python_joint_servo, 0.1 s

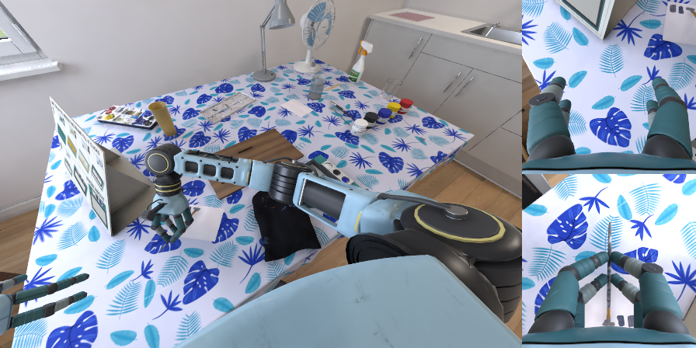R joints 57 -2 -64 70 81 -97 9, 380 115 71, -44 30 -85, 56 83 0, 0, tips 19 -7 130, 19 9 130, -19 9 131, -19 -8 131. L joints -1 146 -43 140 45 8 151, 351 362 121, 46 -21 -86, -42 -91 0, 112, tips 19 66 131, 19 -66 131, -19 -66 131, -19 66 131. Torso joints 623. Base. Head -26 52. Camera 120 -31 566, 55 -27 -79, -44 -90 0
right.servo_j([0.991, -0.028, -1.109, 1.228, 1.413, -1.685, 0.158])
right.gripper.move(0.000)
right.move_thumb(0.019, -0.007, 0.130)
right.move_index(0.019, 0.009, 0.130)
right.move_middle(-0.019, 0.009, 0.131)
right.move_ring(-0.019, -0.008, 0.131)
left.servo_j([-0.020, 2.549, -0.749, 2.448, 0.780, 0.145, 2.628])
left.gripper.move(0.112)
left.move_thumb(0.019, 0.066, 0.131)
left.move_index(0.019, -0.066, 0.131)
left.move_middle(-0.019, -0.066, 0.131)
left.move_ring(-0.019, 0.066, 0.131)
torso.move(0.623)
base.move(0.000, 0.000, 0.000)
head.move(-0.454, 0.909)

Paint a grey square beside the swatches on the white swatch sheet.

right.servo_j([0.988, -0.032, -1.112, 1.222, 1.409, -1.680, 0.154])
right.move_thumb(0.019, 0.005, 0.124)
right.move_index(0.020, -0.010, 0.121)
right.move_middle(-0.018, -0.009, 0.122)
right.move_ring(-0.018, 0.008, 0.123)
